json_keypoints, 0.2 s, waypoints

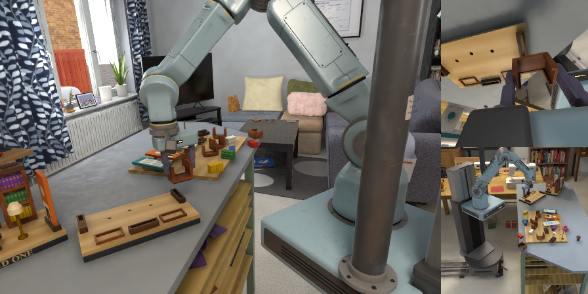R 367 347 115, -1 0 -100, -5 -100 0, 57. Camera -281 599 393, 80 -50 -32, -54 -84 -4
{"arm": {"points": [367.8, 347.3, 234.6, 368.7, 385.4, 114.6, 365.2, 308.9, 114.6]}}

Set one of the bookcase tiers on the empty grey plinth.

{"arm": {"points": [330.4, 379.2, 232.4, 331.0, 416.2, 112.4, 327.7, 342.3, 112.4]}}
